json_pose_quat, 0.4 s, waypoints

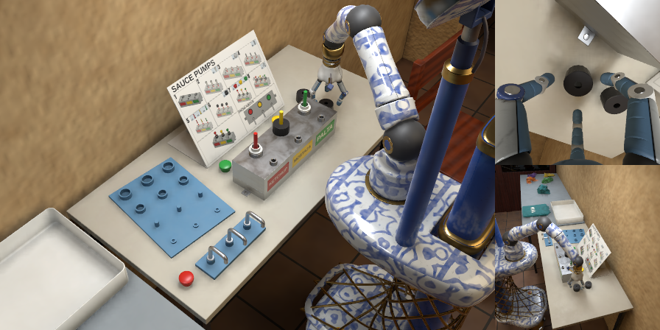R 490 -317 860, 0 0 -100, 100 7 0, 80, tips 0 -48 147, 42 24 147, -41 24 146. Base. Camera -317 1070 2153, 45 -53 -72, -77 -64 -1
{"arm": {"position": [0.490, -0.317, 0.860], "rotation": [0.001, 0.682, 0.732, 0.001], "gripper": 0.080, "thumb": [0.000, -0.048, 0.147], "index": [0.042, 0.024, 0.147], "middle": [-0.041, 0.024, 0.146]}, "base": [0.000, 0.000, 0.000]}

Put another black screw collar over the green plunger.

{"arm": {"position": [0.490, -0.315, 0.832], "gripper": 0.064, "thumb": [0.000, -0.039, 0.147], "index": [0.034, 0.019, 0.147], "middle": [-0.035, 0.020, 0.146]}}
